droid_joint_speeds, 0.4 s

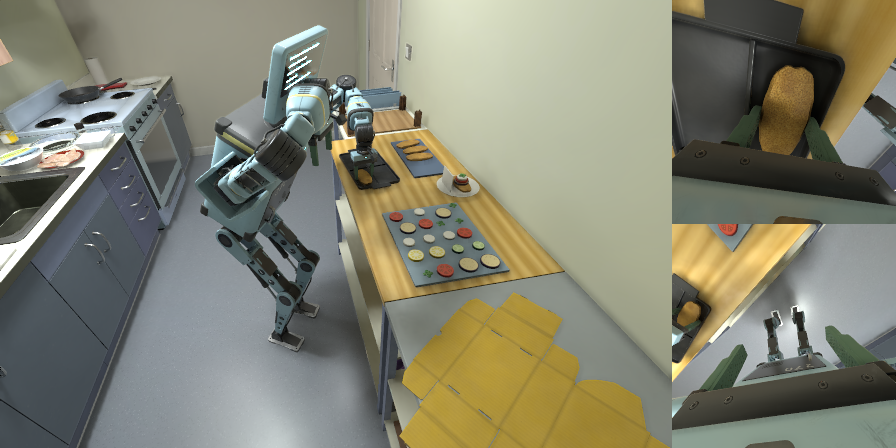R joints 154 21 -77 114 131 -98 100, 296 -45 306, 0 0 -100, 0 -100 0, 110. L joints -16 109 31 140 88 -70 7, 332 318 21, 0 -1 -100, -82 -57 1, 61. Torso joints 391. Base. Camera 725 -986 823, -30 72 -62, 94 35 -6

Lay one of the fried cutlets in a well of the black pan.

[0.00, 0.00, 0.00, 0.00, 0.00, 0.00, 0.00, 0.00, 0.00, 0.02, 0.00, 0.01, -0.01, -0.01, 0.04, 0.38, 0.000, 0.000, 0.000, 0.000]
